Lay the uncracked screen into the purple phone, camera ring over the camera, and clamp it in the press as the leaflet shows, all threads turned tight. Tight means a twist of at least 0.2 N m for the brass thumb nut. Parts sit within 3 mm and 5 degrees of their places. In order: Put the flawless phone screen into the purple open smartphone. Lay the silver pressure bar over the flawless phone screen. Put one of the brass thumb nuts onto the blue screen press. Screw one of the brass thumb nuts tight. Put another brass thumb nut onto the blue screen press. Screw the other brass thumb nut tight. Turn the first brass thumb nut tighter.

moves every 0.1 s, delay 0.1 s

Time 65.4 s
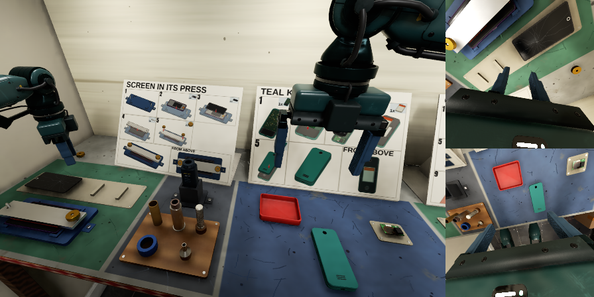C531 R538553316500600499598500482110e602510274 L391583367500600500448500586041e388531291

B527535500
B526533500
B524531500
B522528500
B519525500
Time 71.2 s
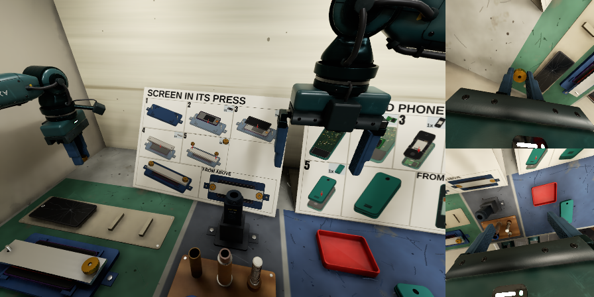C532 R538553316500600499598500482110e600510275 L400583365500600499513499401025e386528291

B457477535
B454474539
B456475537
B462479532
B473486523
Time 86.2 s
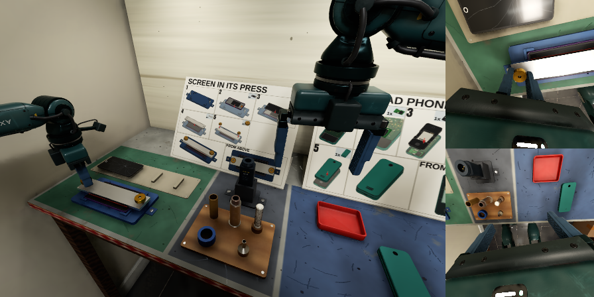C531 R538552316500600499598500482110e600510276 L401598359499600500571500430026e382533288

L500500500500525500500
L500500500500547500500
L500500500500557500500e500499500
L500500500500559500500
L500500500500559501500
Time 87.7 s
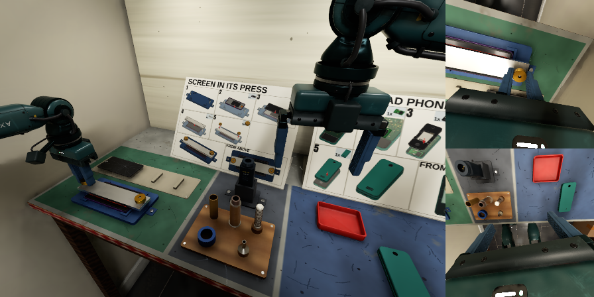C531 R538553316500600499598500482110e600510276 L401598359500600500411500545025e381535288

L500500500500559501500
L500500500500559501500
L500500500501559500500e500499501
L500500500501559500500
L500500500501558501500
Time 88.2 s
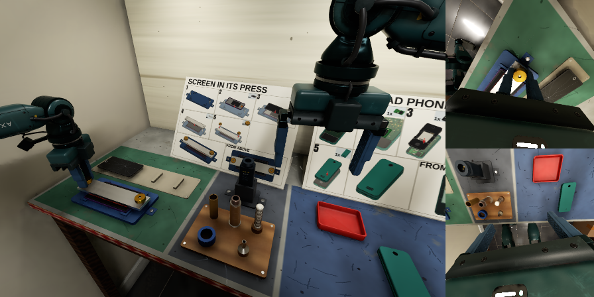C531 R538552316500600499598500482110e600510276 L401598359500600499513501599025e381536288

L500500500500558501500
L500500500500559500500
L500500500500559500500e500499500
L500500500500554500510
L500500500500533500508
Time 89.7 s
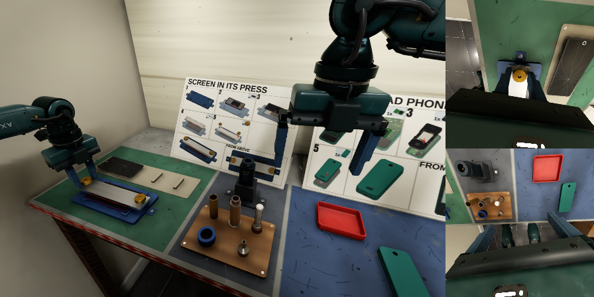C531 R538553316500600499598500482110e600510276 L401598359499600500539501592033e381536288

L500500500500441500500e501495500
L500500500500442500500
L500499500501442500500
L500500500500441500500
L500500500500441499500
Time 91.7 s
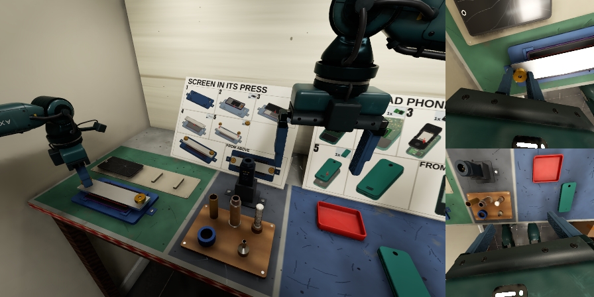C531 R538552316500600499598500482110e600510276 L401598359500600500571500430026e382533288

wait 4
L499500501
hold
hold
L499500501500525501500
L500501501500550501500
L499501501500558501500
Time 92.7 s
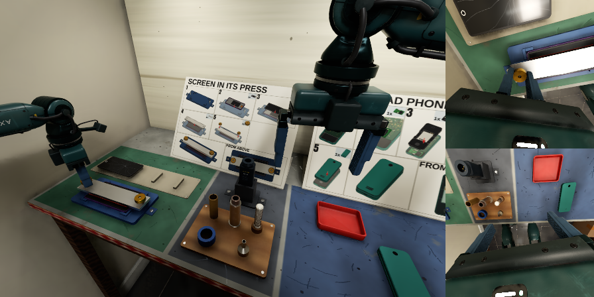C531 R538552316500600499598500482110e600510276 L401598359500600499560500420025e382533288

L499501501500559500500e500500500
L499501501501560500500
L500501501501560501500
L500501501501559501500
L500501501500559500500e500500499
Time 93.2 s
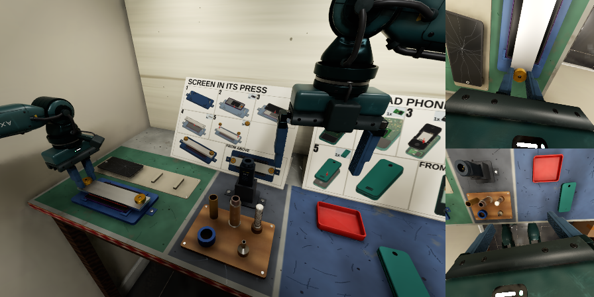C531 R538553316500600499598500482110e600510276 L401598359500600500445499416025e382535288

L499501501500559500500
L499501501500559500500
L500501501500559501500
L500501501501559501500e500499500
L500501501501559500500
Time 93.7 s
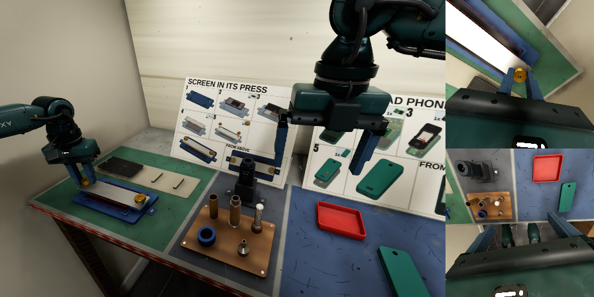C531 R538552316500600499598500482110e600510276 L401598359500600500401500513025e382535288

L500501501500559501500
L500501501500559501500
L500501501500559501500
L500501501500559500500e500500500
L500501501501559500500
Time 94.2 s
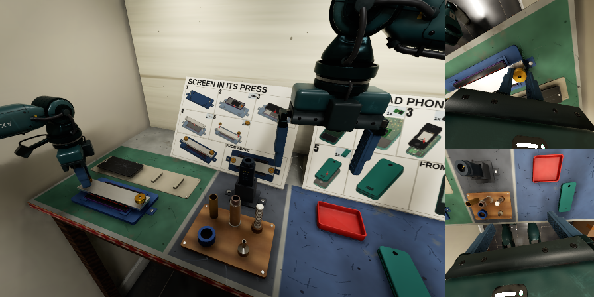C531 R538552316500600499598500482110e600510276 L401598359500600499469500595025e381536288

L500501501501558500500
L500501501500558500500
L500501501500559501500e500500499
L500501501501559501500
L500501501500559500500
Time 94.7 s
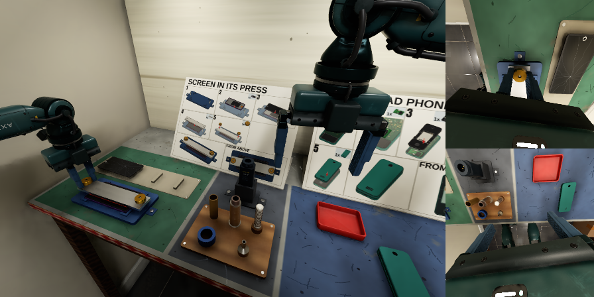C531 R538553316500600499598500482110e600510276 L401598359499600500572501569025e381537288

L500501501500554500510e501499502
L500501501500533500508
L500500500500512500500
L500500500
L500500500500496500500
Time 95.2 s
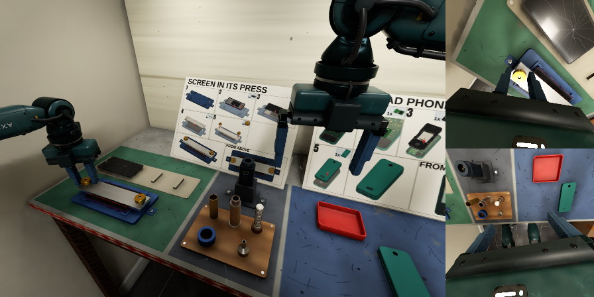C531 R538553316500600499598500482110e600510276 L401598359500600500599500513033e381536288

L500500500500475500500
L500500500500453500500
L500500500500443500500
L500500500500441500500
L500500500500441499500e500497499
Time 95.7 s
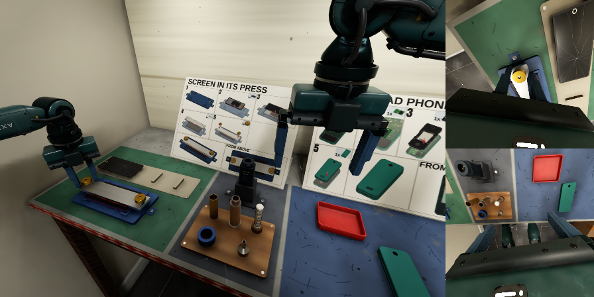C531 R538553316500600499598500482110e600510276 L401598360499600500575501566033e381537288

L500500500500442499500
L500499500500442500500
L500500500500441500500
L500500500500441500500e500498499
L500500500500442500500
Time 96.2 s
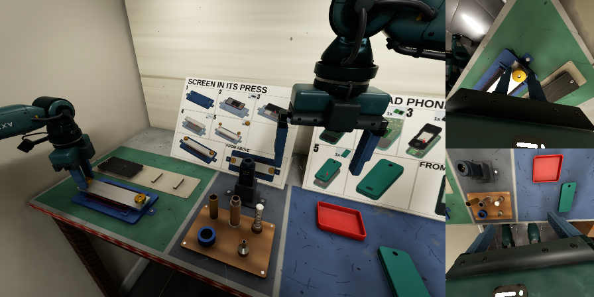C531 R538553316500600499598500482110e600510276 L401598360500600500462500593033e382536288

L500500500501442500500
L500501500501441500500e500497499
L500500500500441499500
L500499500500442499500
L500500500500442500500
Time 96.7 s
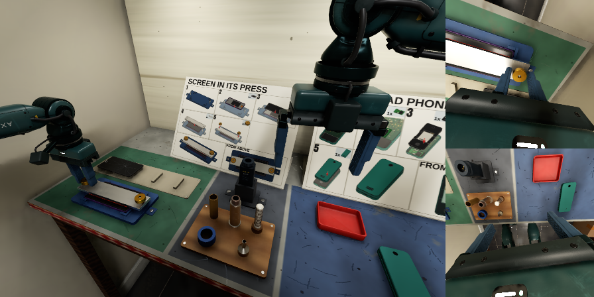C531 R538552316500600499598500482110e600510276 L401598360500600500402500517033e382535288

L500500500500441500500e501497501
L500500500500441500500
L500500500500442500500
L500500500500442499500
L500500500500442499500e500497499
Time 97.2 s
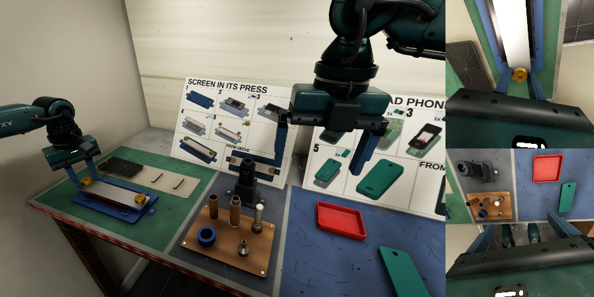C531 R538552316500600499598500482110e600510276 L401598359499600500450499413033e382534288

L500500500500441500500
L500500500500441500500
L500500500500442500500
L500500500500446500481e501497500
L500500500500466500500
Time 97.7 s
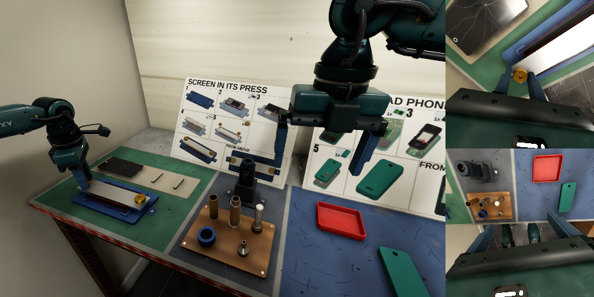C531 R538553316500600499598500482110e600510276 L401599360499600500556500417033e382533288

hold
hold
L499500501501504500500
L499500501500524500500
L499500501500545500500
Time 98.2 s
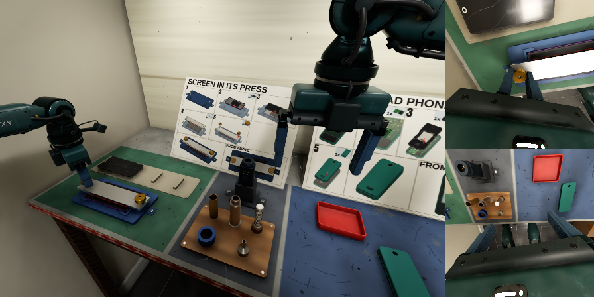C531 R538552316500600499598500482110e600510276 L401598359499600500570500428025e382533288

L499500501500555500500
L499500501500557500500e500500500
L499500501500557500500
L499500501500557500500
L499500501500557501500
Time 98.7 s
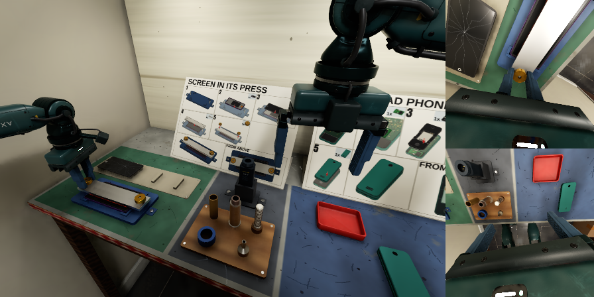C531 R538553316500600499598500482110e600510276 L401599359500600499481499402025e382534288

L499500501501557501500e500499500
L499500501501557500500
L499500502500557500500
L499500502500557500500
L499500502501558501500
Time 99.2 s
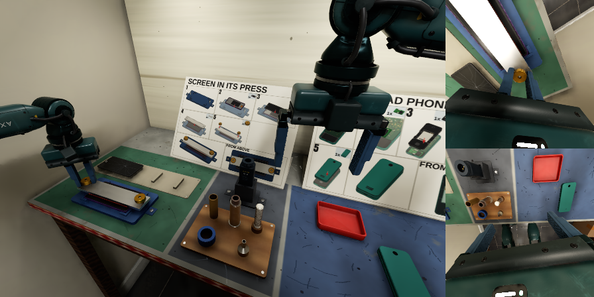C531 R538552316500600499598500482110e600510276 L401598359500600499402500480025e382535288

L500500502501558501500e500500500
L500500502501557500500
L500500502501557500500
L500500501501557500500
L500500501501557500500e500498500
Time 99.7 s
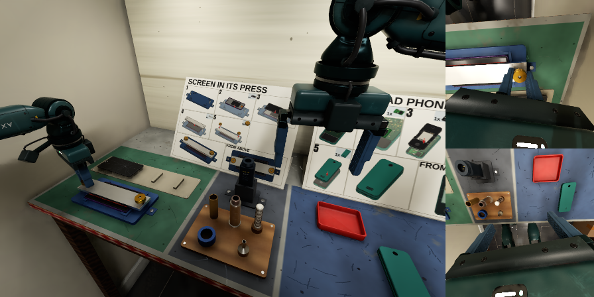C531 R538552316500600499598500482110e600510276 L401599359500600499428500569025e381536288

L500500501501558501500
L500500501501557501500
L500500501500554500500
L500500501500545500500
L500500501500535500500
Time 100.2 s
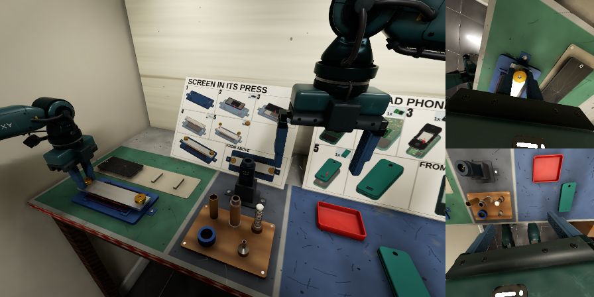C531 R538553316500600499598500482110e600510276 L401599359500600500526501597025e381536288

L500500501500530500500
L500500501500529500500
L500500501500529500500e501497501
L500500501500527500500
L500500501501517500500
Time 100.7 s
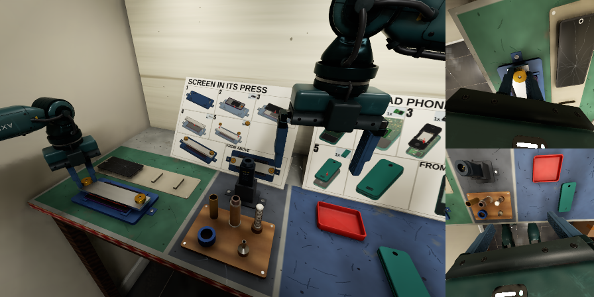C531 R538553316500600499598500482110e600510276 L401599359500600499577500564025e381537288

hold
L500500501500501500500
hold
hold
L500500501500506500500
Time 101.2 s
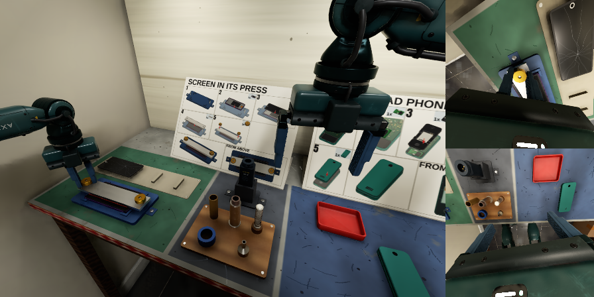C531 R538553316500600499598500482110e600510276 L401599359500600500586500551025e381537288

L500500501500512501500
L500500501500514501500
L500500500501515500500
L500500500501515500500
L500500500500514500500
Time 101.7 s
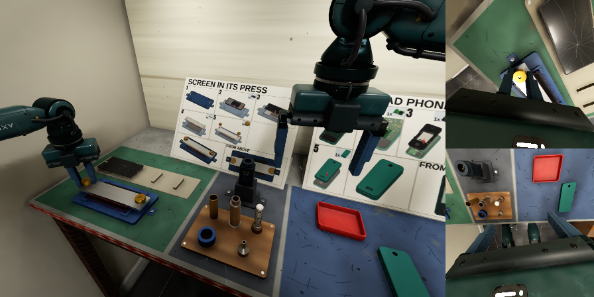C531 R538553316500600499598500482110e600510276 L401599359500600500594500534025e381537288

L500500500500509500500
L500500500500504500500
hold
hold
L500500500500501500517
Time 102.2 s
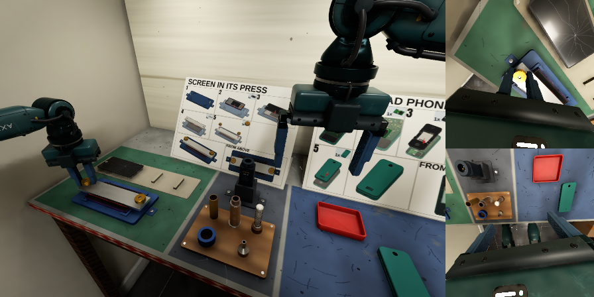C531 R538553316500600499598500482110e600510276 L401599360500600500598500522025e381537288

hold
hold
hold
hold
hold
L505494498500498500500
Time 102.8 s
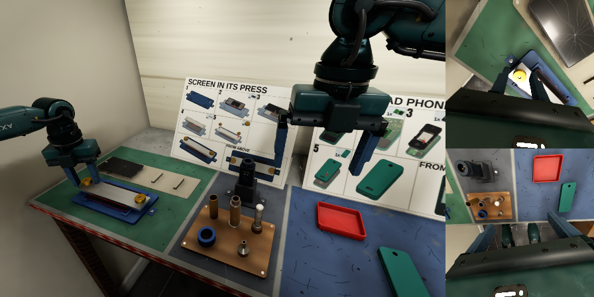C531 R538553316500600499598500482110e600510276 L401599360500600500598500521042e381537288

L513482495500495500500
L526477490500488500500
L541482485500478499500
L548490482499472500500e504491503
L550495481499471500500e507490507
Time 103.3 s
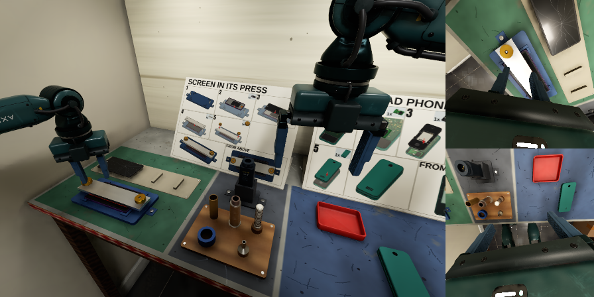C531 R538553316500600499598500482110e600510276 L417590353499600500587500550042e382534288

L550499481500470500500e509493510
L550502481500470499500e511493512
L546508483500472499500
L539517486500474499500
L526521491499481499500
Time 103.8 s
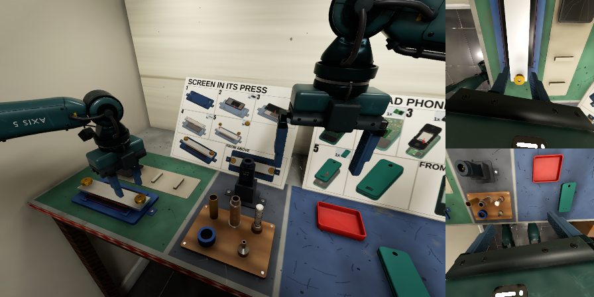C531 R538553316500600499598500482110e600510276 L441592344499600500553500585042e386530293

L510518496
L502512499500498500473
hold
hold
hold
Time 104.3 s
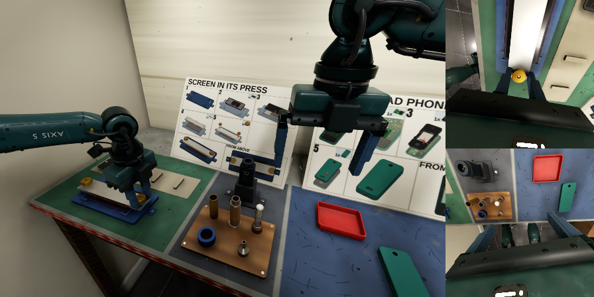C531 R538553316500600499598500482110e600510276 L446599342499600499542501591028e389532296

hold
hold
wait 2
L500500502501508499500
L500500502500517499500
L500500502500520500500
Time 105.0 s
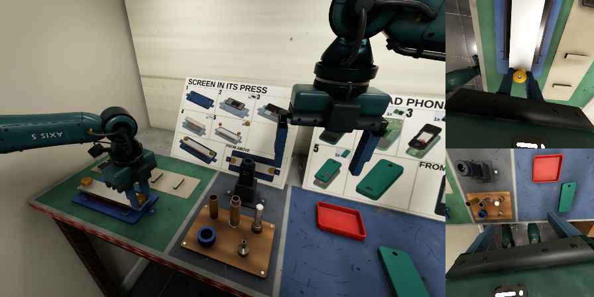C531 R538553316500600499598500482110e600510276 L446599342500600499549501587025e389532296

L500500502501519500500
L500500502501512500500
hold
hold
L500500502501508500500e501496500
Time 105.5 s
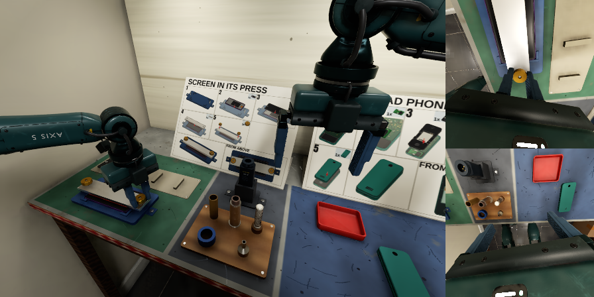C531 R538553316500600499598500482110e600510276 L446599342499600499566501575025e389533296

L500500502501514500500
L500500502500517500500
L500500502500516500500
L501500502500510500500
hold
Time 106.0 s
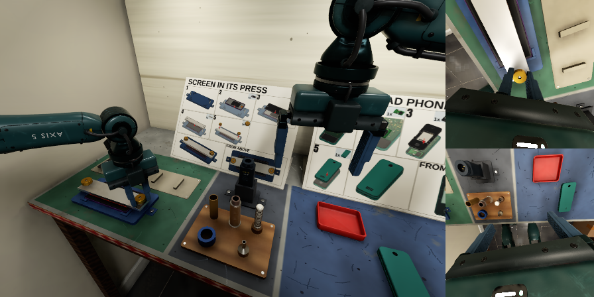C531 R538553316500600499598500482110e600510276 L446599343499600499582501557025e389532296

hold
L501500501501507500500
L501500501501513500500
L501500501500514499500
L501500502500513499500
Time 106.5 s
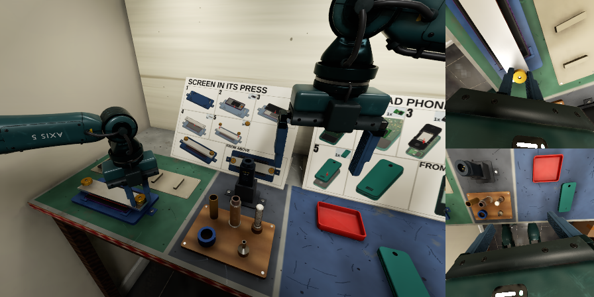C531 R538553316500600499598500482110e600510276 L446599342499600500588501547025e389533296

L501500502500509500500
hold
hold
L500500500500500500500
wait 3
L500500500500500500517
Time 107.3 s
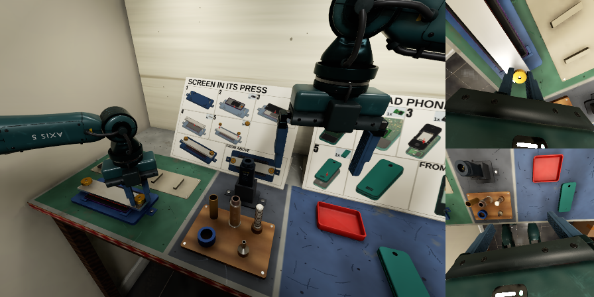C531 R538553316500600499598500482110e600510276 L445599342499600499592501539025e389533296

hold
hold
hold
L500499500
L499487500501501500500
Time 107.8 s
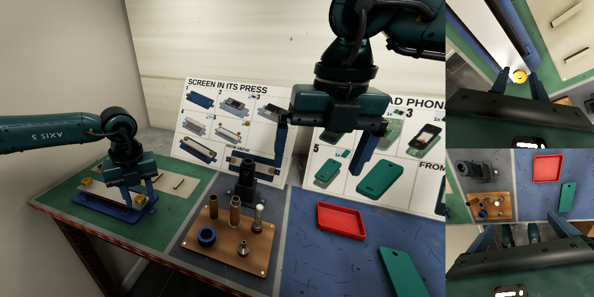C531 R538553316500600499598500482110e600510276 L445599342499600499592501539042e389533296

L497470500501502500500
L489458494500501500500
L480453487500500500518
L478457485
L481465487
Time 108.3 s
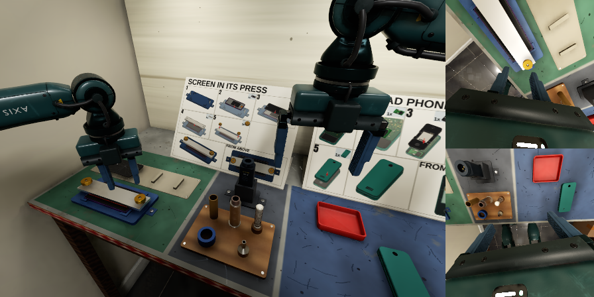C531 R538553316500600499598500482110e600510276 L439580339500600501593500538048e385530291

L488479492
L495493497
L500499500
hold
hold
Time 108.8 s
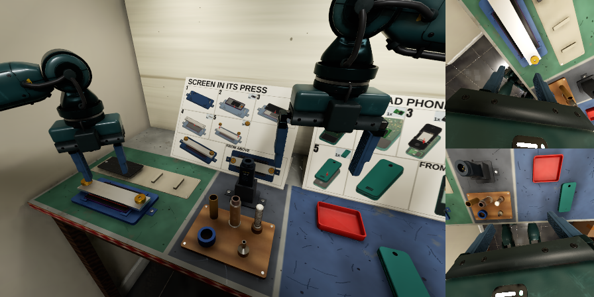C531 R538553316500600499598500482110e600510276 L435572336500600500593500538060e381529286

hold
hold
hold
hold
hold
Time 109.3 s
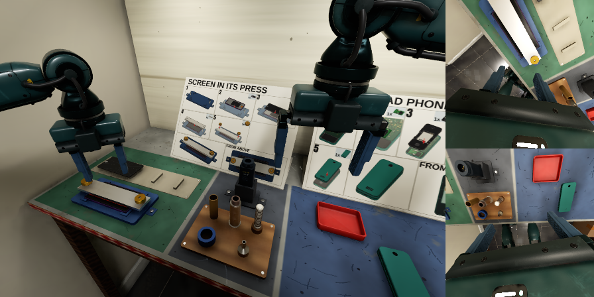C531 R538553316500600499598500482110e600510276 L435572336500600500593500538060e382529286

hold
hold
hold
hold
hold
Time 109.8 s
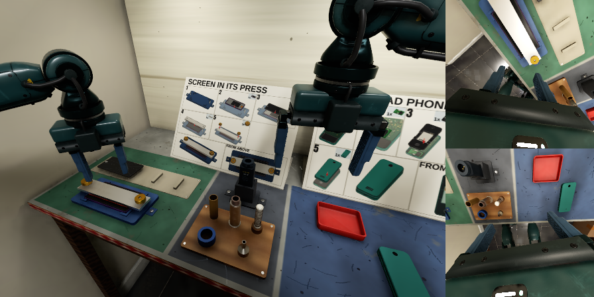C531 R538553316500600499598500482110e600510276 L435572336500600500593500538060e382529286

done
